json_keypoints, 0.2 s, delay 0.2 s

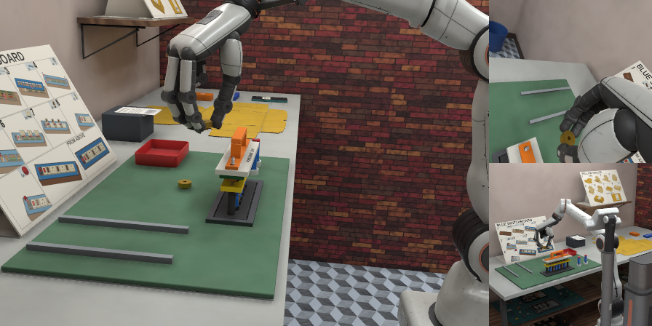R 594 84 182, -1 0 -100, 76 65 -1, 18, tips 20 47 176, 33 85 177, 9 88 177, -14 61 80, -32 60 72. Base. Camera 439 895 368, 10 -95 -30, -99 -12 4
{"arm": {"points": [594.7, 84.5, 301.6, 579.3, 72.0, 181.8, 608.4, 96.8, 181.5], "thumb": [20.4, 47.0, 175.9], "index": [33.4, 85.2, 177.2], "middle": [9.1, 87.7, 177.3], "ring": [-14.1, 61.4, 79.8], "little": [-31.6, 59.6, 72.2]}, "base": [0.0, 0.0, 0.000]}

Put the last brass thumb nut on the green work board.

{"arm": {"points": [644.1, 69.7, 286.1, 633.8, 63.7, 166.2, 654.8, 73.8, 166.1], "thumb": [21.6, 60.5, 172.0], "index": [32.4, 80.1, 175.5], "middle": [8.8, 80.9, 174.5], "ring": [-14.4, 60.9, 79.9], "little": [-31.2, 59.5, 71.9]}}
